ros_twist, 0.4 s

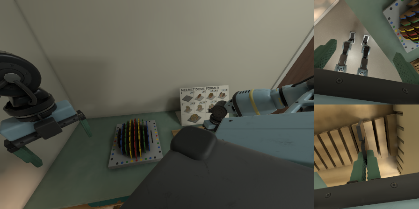R 153 -597 98, -1 0 -100, -63 -78 0, 5. L 431 -31 358, 0 0 -100, 0 -100 0, 110. Base. Head -49 34. Camera 117 -67 623, 54 -62 -56, -75 -66 0

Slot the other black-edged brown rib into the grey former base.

right_twist: {linear: {x: 0.016, y: 0.010, z: 0.104}, angular: {x: 0.00, y: 0.00, z: 0.00}}
right_gripper: {position: 0.000}
left_twist: {linear: {x: 0.000, y: 0.000, z: 0.000}, angular: {x: 0.00, y: 0.00, z: 0.00}}
left_gripper: {position: 0.110}
cmd_vel: {linear: {x: 0.000, y: 0.000}, angular: {z: 0.000}}
head: {pan: 0.00, tilt: 0.00}
